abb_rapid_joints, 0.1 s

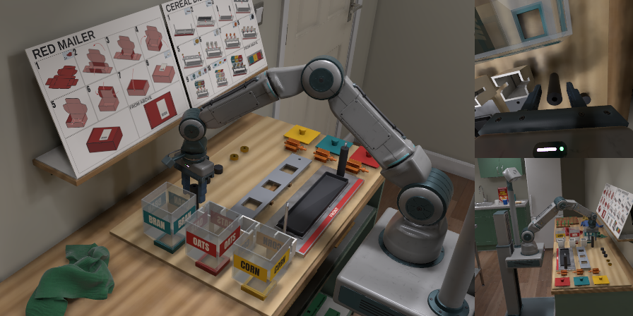R joints -5 45 21 81 -18 57 -53, 629 188 91, 0 1 -100, 99 -12 0, 50. Torso joints 481. Base. Camera -115 1111 967, 46 -71 -54, -82 -57 4
MoveAbsJ [-4.8,45.1,21.4,81.2,-17.6,56.9,-53.0], vmax, fine, tool0;
g_MoveTo 50.0;
Set_torso [480.8];
Set_base [0.0,0.0,0.0];

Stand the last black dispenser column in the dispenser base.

g_MoveTo 10.0;
Set_base [-0.2,0.0,0.0];
